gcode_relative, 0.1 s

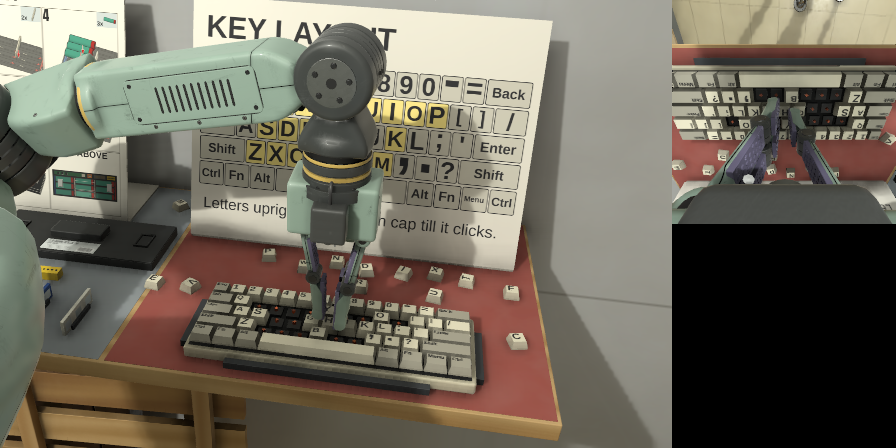R 472 -351 51, 1 0 -100, 21 98 0, 11. Camera -89 -306 474, 86 -7 -50, -6 -100 4

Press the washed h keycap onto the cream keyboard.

G91 G1 X11.3 Y-5.3 Z5.4 A0.0 B0.0 C0.0 S24.0
